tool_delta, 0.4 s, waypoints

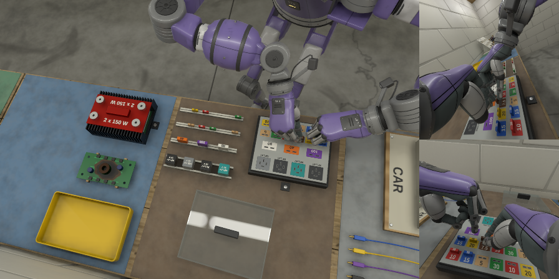R 166 769 315, 44 87 -21, -33 -6 -94, 0, tips 16 41 125, 17 56 126, 7 45 63, -10 43 56. L 200 742 306, -35 94 5, 93 34 12, 0, tips 21 -44 81, 17 -47 124, 6 -43 74, -10 -40 66. Base. Camera 827, -9 92 38, 100 9 0

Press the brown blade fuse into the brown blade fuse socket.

R496498501499502506501t502511497i501488496r500499500 L505490519500500501500t500500500i500500500m500500499r500500501 B500500500
